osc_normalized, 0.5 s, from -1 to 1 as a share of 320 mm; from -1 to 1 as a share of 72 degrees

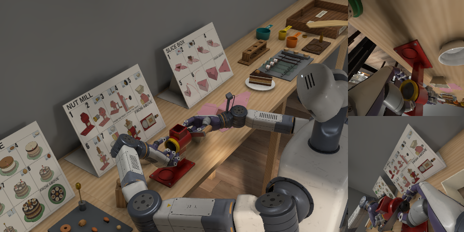R 587 -193 976, 0 100 -1, 99 0 -15, 34, tips 15 22 125, 24 71 126, 7 71 125, -10 40 66, -21 39 59. L 588 -67 974, -1 -100 -1, 58 -1 81, 54, tips 14 -12 124, 24 -80 125, 6 -81 126, -10 -43 56, -22 -42 51. Base. Camera -162 987 1956, 48 -69 -55, -82 -58 1

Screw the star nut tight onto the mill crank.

[-0.002, -0.004, -0.004, -0.007, -0.334, -0.004, 0.29, 0.000, 0.000, 0.000, 0.000, 0.000, 0.000, 0.000, 0.000, 0.000, 0.000, 0.000, 0.000, 0.000, 0.000, 0.000, -0.001, -0.002, -0.001, 0.003, 0.331, 0.001, 0.19, 0.001, 0.006, 0.000, 0.000, 0.000, 0.000, 0.000, -0.005, 0.001, 0.000, 0.000, 0.000, 0.000, 0.000, 0.000, 0.000, 0.000, 0.000]
